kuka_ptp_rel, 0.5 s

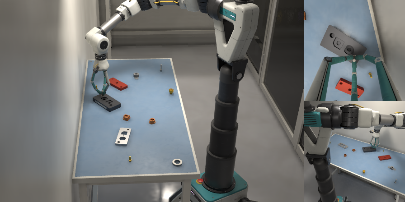R joints 68 66 -94 76 -94 65 -95, 501 -452 897, 0 0 -100, 28 -96 0, 8, tips 0 -11 199, 8 5 199, -9 5 199. Torso joints 527. Base. Camera 1281 1504 2113, -42 -75 -52, -88 48 1

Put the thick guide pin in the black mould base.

GRIP(14.8)
SET_thumb({thumb_x 0.0, thumb_y -10.1, thumb_z 2.0})
SET_index({index_x 10.7, index_y 6.8, index_z 2.3})
SET_middle({middle_x -11.6, middle_y 7.3, middle_z 3.8})
